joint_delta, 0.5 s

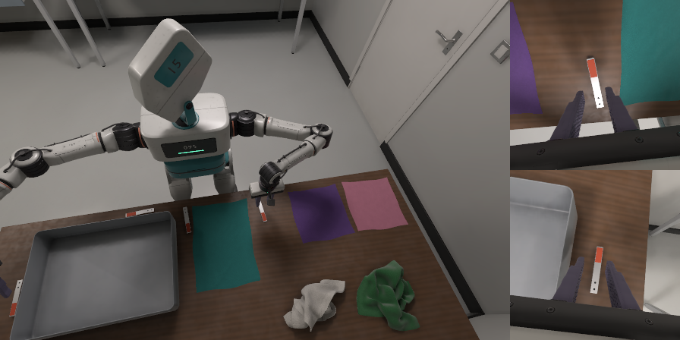R joints 118 73 -117 49 107 -73 -26, 521 -679 910, 42 0 -91, 0 -100 0, 39. L joints 101 67 -87 128 102 -98 65, 341 266 885, 0 0 -100, 5 -100 0, 39. Torso joints 247. Base. Camera 748 82 1888, -49 16 -86, 20 98 6

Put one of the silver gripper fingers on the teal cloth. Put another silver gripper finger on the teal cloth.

R404504501478555577462499 L455502452515427561533500 T501 B500500500
